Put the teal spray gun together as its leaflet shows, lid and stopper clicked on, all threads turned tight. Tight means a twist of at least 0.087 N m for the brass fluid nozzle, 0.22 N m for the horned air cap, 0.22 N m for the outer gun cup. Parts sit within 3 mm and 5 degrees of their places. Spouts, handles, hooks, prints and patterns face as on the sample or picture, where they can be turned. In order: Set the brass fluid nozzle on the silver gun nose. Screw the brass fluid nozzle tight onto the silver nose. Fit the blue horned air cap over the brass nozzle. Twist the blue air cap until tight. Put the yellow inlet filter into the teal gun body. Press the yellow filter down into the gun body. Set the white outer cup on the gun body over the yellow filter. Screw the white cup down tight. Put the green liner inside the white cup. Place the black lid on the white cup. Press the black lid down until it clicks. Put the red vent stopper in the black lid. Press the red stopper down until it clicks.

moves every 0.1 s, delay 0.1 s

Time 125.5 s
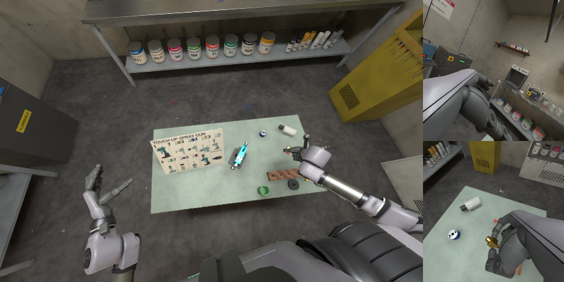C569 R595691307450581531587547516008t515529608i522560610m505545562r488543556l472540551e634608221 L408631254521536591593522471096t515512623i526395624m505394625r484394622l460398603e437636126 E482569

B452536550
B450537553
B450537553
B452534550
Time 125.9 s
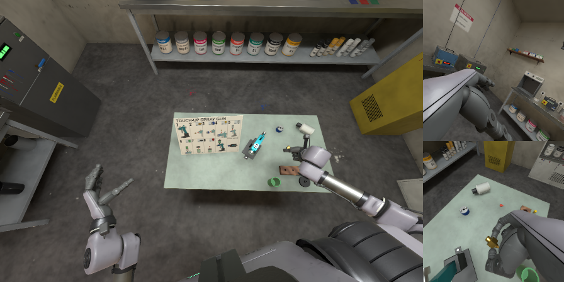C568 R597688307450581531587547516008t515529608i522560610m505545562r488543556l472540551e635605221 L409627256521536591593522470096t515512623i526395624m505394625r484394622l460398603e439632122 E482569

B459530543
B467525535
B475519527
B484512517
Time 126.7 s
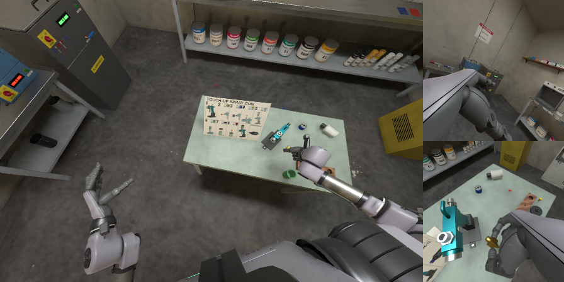C569 R605688310452581534587547511008t515529608i522560610m505545562r488543556l472540551e639605223 L415627268526536590591522466096t515512623i526395624m505394625r484394622l460398603e437633138 E482569

hold
hold
R499500500500501501500
R492502501500503505500
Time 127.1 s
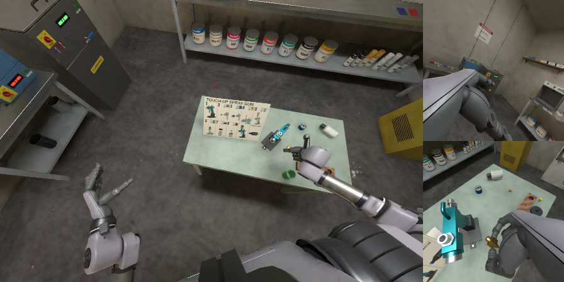C569 R604688310451580534587548511008t515529608i522560610m505545562r488543556l472540551e639605223 L414627267525536590591522466096t515512623i526395624m505394625r484394622l460398603e437633138 E482569

R484503502500507510500
R474506501500512517500
R467507501500516522500
R463508501500518525500
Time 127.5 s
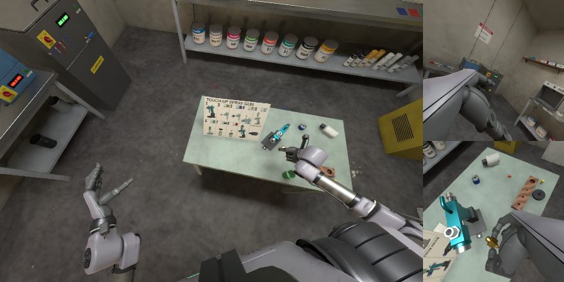C569 R591690311439564546570571494008t515529608i522560610m505545562r488543556l472540551e633615218 L414627267525536590591522466096t515512623i526395624m505394625r484394622l460398603e437633138 E482569

R463508502500518526500
R467508503500518526500
R471508505500518527500
R484506509500516524500
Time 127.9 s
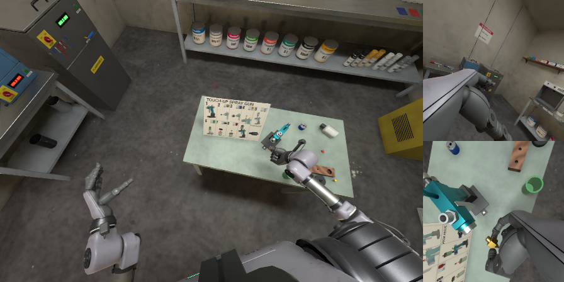C569 R577693313433538564533592480008t515529608i522560610m505545562r488543556l472540551e624626213 L414627267525536590591522466096t515512623i526395624m505394625r484394622l460398603e437633138 E482569

R497504513500513518500
R505502512500507510500
R506501508
R505500503500500500500
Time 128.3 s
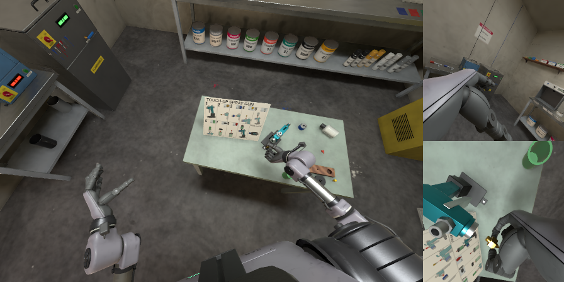C569 R578693318435529570519596478008t515529608i522560609m505545562r488543556l472540551e624626215 L414627267525536590591522466096t515512623i526395624m505394625r484394622l460398603e437633138 E482569

hold
hold
hold
hold
hold
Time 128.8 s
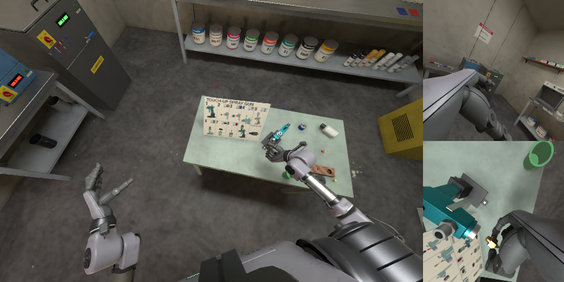C569 R578693318435529570519596478008t515529608i522560610m505545562r488543556l472540551e625625215 L414627267525536590591522466096t515512623i526395624m505394625r484394622l460398603e437633138 E482569

R500500501501500499500
R501500502503501497500
R501500503505501495500
R501500504506500494500
R504500506505500495500
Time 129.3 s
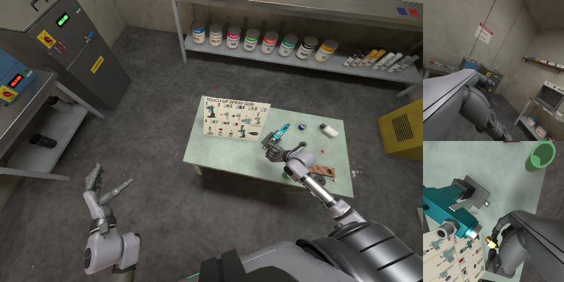C569 R579693319437529572524595483008t515529608i522560610m505545562r488543556l472540551e621628213 L414627267525536590591522466096t515512623i526395624m505394625r484394622l460398603e437633138 E482569

R506500507503500497500
R507500506
R505500505500501499500
hold
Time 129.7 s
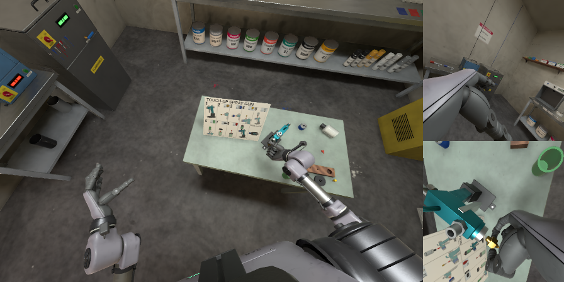C569 R582693322439529573528595486008t515529608i522560610m505545562r488543556l472540551e621629214 L414627267525536590591522466096t515512623i526395624m505394625r484394622l460398603e437633138 E482569

hold
hold
R501500500
R502500501500499500500
R502500501
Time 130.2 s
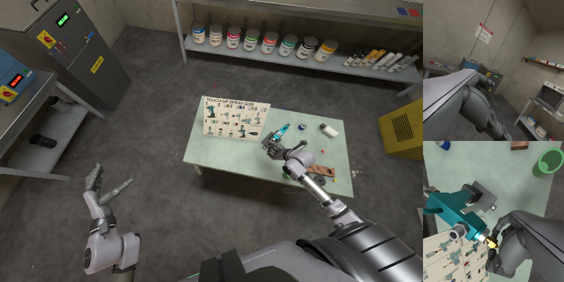C569 R582693322438529573529595486008t515529608i522560610m505545562r488543556l472540551e622629215 L414627267525536590591522466096t515512623i526395624m505394625r484394622l460398603e437633138 E482569

R503499502
R503500503
R503500503
R503500503
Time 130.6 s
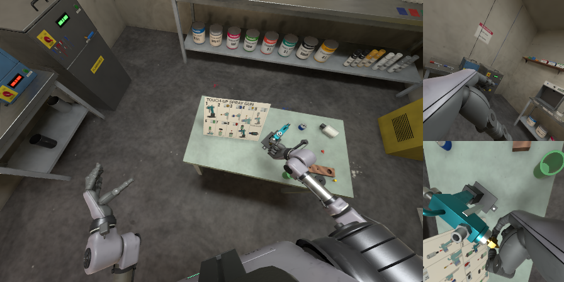C569 R583693323438529573529595486008t515529608i522560610m505545562r488543556l472540551e622628216 L414627267525536590591522466096t515512623i526395624m505394625r484394622l460398603e437633138 E482569

hold
hold
hold
R501500501507500507500
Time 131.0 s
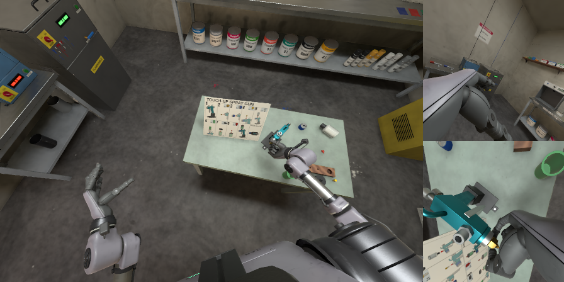C569 R583693324438529573529595486008t515529608i522560610m505545562r488543556l472540551e623628216 L414627267525536590591522466096t515512623i526395624m505394625r484394622l460398603e437633138 E482569

R501501501514500513500
R501501500515500514500
R501500500514500513500
R502500501511500510500
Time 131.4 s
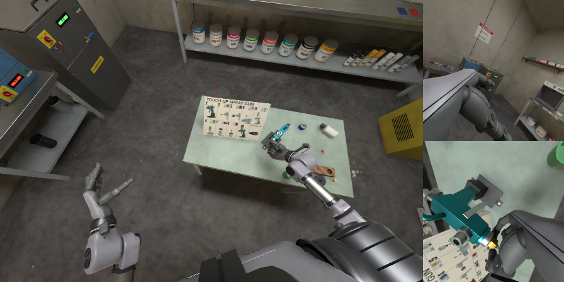C569 R583692324435505576512599504008t515529608i522559609m505545562r488543556l472540551e623627214 L414627267525536590591522466096t515512623i526395624m505394625r484394622l460398603e437633138 E482569

R502500501506500505500
hold
hold
hold
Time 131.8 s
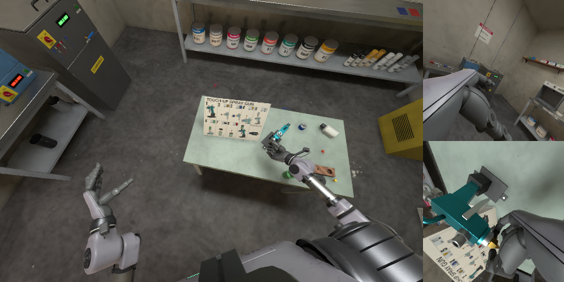C569 R583692324436494576505599511009t514528609i522560610m505545562r488543556l472540551e624626215 L414627267525536590591522466096t515512623i526395624m505394625r484394622l460398603e437633138 E482569

Rt502504499i500496498
Rt500501500i500499500
Rt500499500i500501500
hold
Rt500499499i500501499
R501500499
R500500495t501495500i501505500
R500500489t502494500i501509500m500499505r500498504l500498504
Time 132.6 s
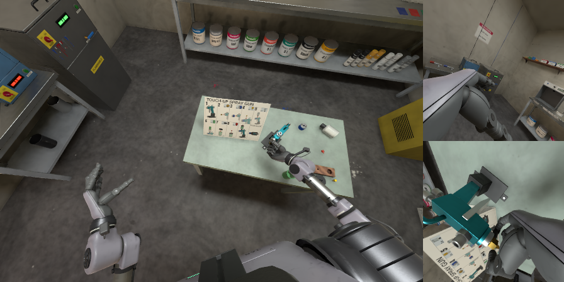C569 R583692324435494576505599512012t514526608i522562609m505545562r488543556l472540551e625626215 L414627267525536590591522466096t515512623i526395624m505394625r484394622l460398603e437633138 E482569

R499500483501499498500t502496500i501508500m500499506r500497506l501498505
R498500481502495495500t500501500i500503500m500500506r500497507l501498506
R496500484506486485500t500503500m500500506r500499506l500499504
R494498490511476474500m500500505r500500504l500500503
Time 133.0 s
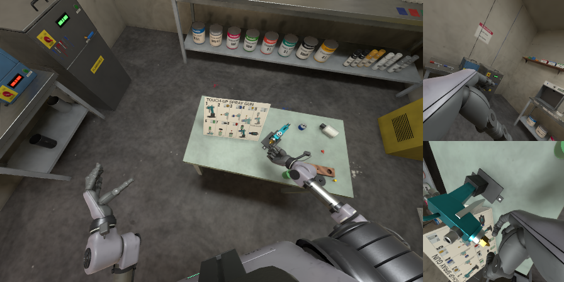C569 R583692316431497572511598514020t515522608i523570609m505544569r489540562l473538557e627622211 L414627267525536590591522466096t515512623i526395624m505394625r484394622l460398603e437633138 E482569

R489497490513471470500m500499504
R486496488514470470500r500500501l500500501
R484497486515470472500m500500501r500500501
R482497485516469472500
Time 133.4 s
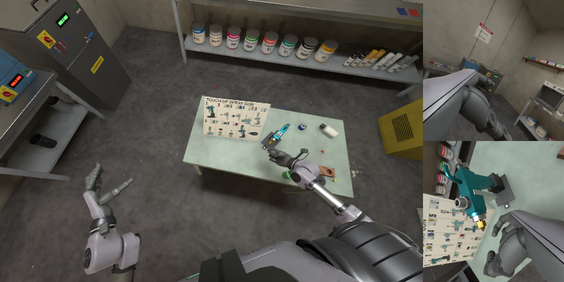C569 R576692309410526534540577549017t515524608i523569609m505543574r489540566l473538559e628620211 L414627267525536590591522466096t515512623i526395624m505394625r484394622l460398603e437633138 E482569

R481497485516469472500
R480497484517470473500
R479496484518470473500
R479497483519470473500
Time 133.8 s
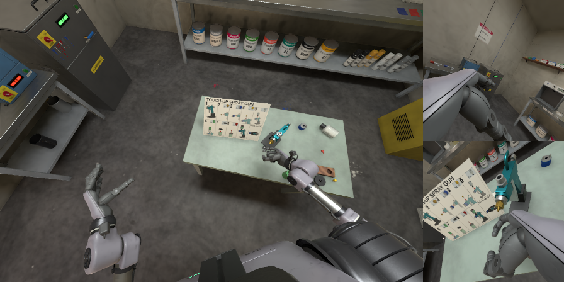C569 R568692301419559504535542584017t515524608i523569609m505544574r489540566l473538559e624624206 L414627267525536590591522466096t515512623i526395624m505394625r484394622l460398603e437633138 E482569

R479497484519471473500
R479497484519473471500
R480498485518475469500
R481498486517476467500
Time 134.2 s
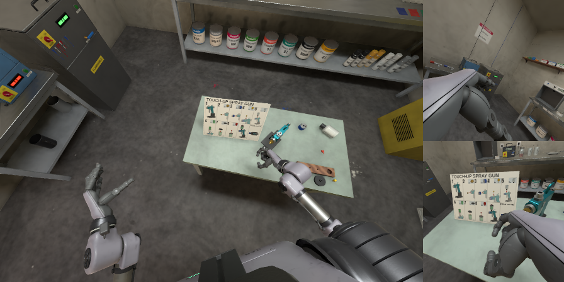C569 R561692295448585497511510599017t515524608i523569609m505544574r489540566l473538559e608633194 L414627267525536590591522466096t515512623i526395624m505394625r484394622l460398603e437633138 E482569

R484498490513477465500
R488499493508478463500
R493500499504478462500
R500500504500477461500
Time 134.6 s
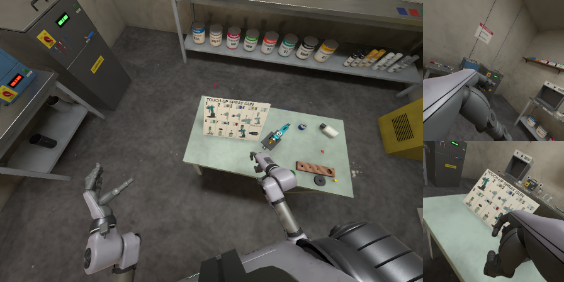C569 R557692291500600504477496597017t515524608i523569609m505544574r489540566l473538559e572644186 L414627267525536590591522466096t515512623i526395624m505394625r484394622l460398603e437633138 E482569

R512497511496477461500
R523494515494477462500
R527494518492477463500
R526494518489477463500
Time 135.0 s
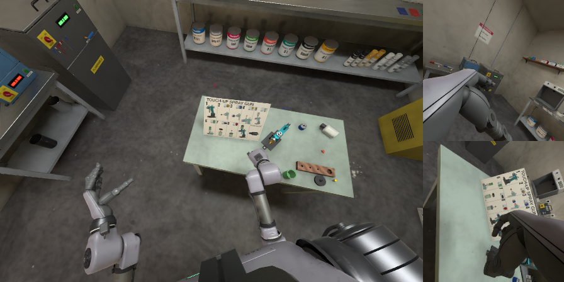C569 R565690296553584508450524583017t515524608i523569609m505544574r489540566l473538559e560648196 L414627267525536590591522466096t515512623i526395624m505394625r484394622l460398603e437633138 E482569

R522495517485478464500
R520497515482479465500
R516499513479480467500
R513502512476481468500
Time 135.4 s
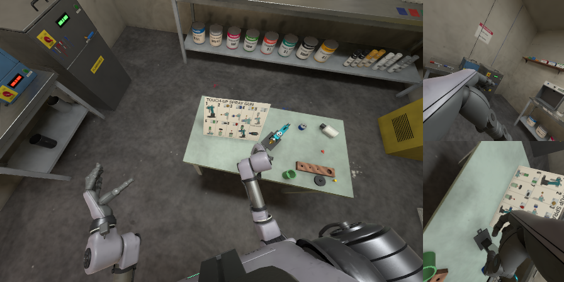C569 R576686303586549515451569554017t515524608i523569609m505544574r489540566l473538559e555652209 L414627267525536590591522466096t515512623i526395624m505394625r484394622l460398603e437633138 E482569

R509504510474482470500
R507506509471482471500
R504508508469483472500
R502509508468484473500
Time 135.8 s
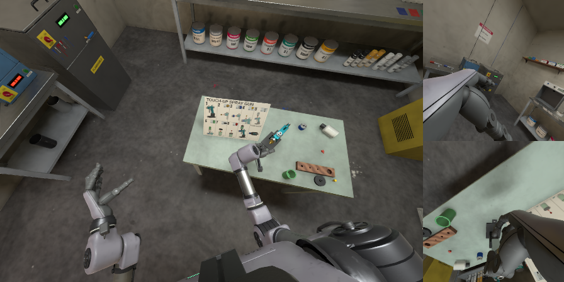C569 R580687308595516528482598508017t515524608i523569609m505544574r489540566l473538559e551653221 L414627267525536590591522466096t515512623i526395624m505394625r484394622l460398603e437633138 E482569

R499509507467485476500
R498509506465486476500
R496509506465487477500
R496509507465488477500
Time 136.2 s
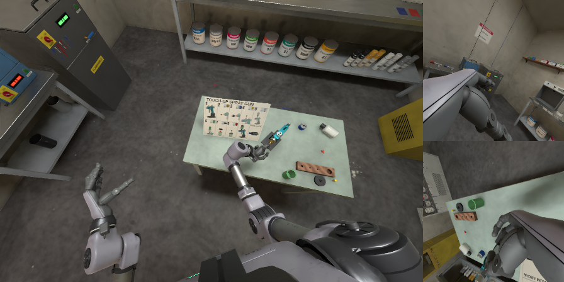C569 R580690312589499546523588458017t515524608i523569609m505544574r489540566l473538559e548652231 L414627267525536590591522466096t515512623i526395624m505394625r484394622l460398603e437633138 E482569

R501507509465489477500
R507504510464490476500
R510501510465492475500
R511500510467493476500
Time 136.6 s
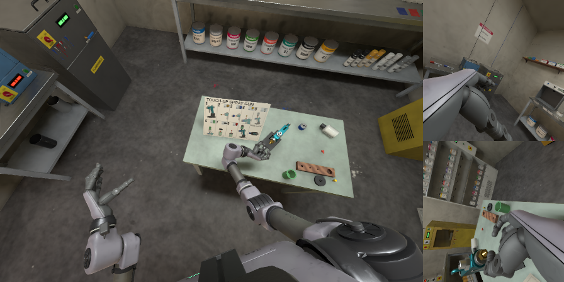C569 R581692316579497561557540428017t515524608i523569609m505544574r489540566l473538559e548650243 L414627267525536590591522466096t515512623i526395624m505394625r484394622l460398603e437633138 E482569

R512500511476496483500
R513500512486498490500
R511500511
R509501508499500500500
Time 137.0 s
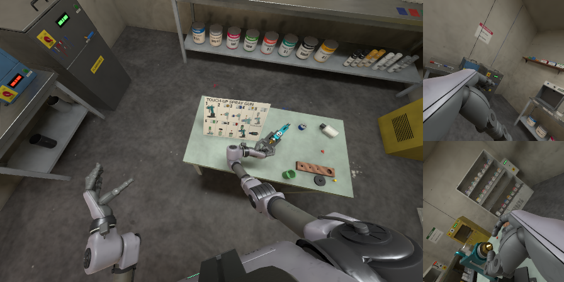C569 R586692322575499566566503425017t515524608i523569609m505544574r489540566l473538559e551649251 L414627267525536590591522466096t515512623i526395624m505394625r484394622l460398603e437633138 E482569

hold
R501500501
hold
hold
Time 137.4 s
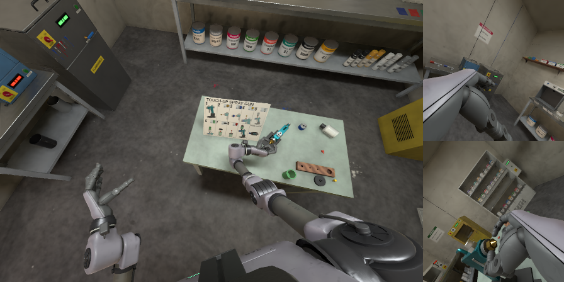C569 R587693323576500566566503425017t515524608i523569609m505544574r489540566l473538559e551648252 L414627267525536590591522466096t515512623i526395624m505394625r484394622l460398603e437633138 E482569

Rt500501500i500498500
Rt500504500i500495500
hold
Rt500504500i500495500
Ri500495500
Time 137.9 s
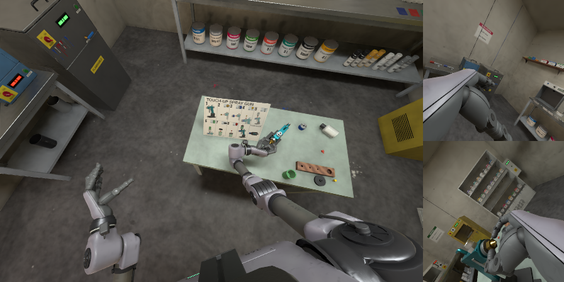C569 R587693323576500566566503425011t515528608i522564609m505544574r489540566l473538559e551648252 L414627267525536590591522466096t515512623i526395624m505394625r484394622l460398603e437633138 E482569

R500500500502500501500i500495500
R500500500509500508500t500497500i500495500
R499500501517500516500t500500499i500499499
R499500501527500525500t501503499i500497498m500500498r500500498l500500499
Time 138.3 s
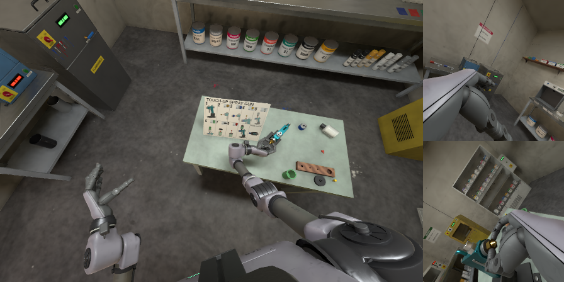C569 R587692323576500565564521426009t515527608i522559610m505544574r489540566l473538559e552650248 L414627267525536590591522466096t515512623i526395624m505394625r484394622l460398603e437633138 E482569

R499500502534500532500t501507498i500495497m500500497r500500497l500500497
R499500501537500535500t501506498i500494497m500500497r500500497
R498499501538499535500t500508498i499493497m500500497r500500497l500500498
R499498501537499534500m500500497r500500497l500500498
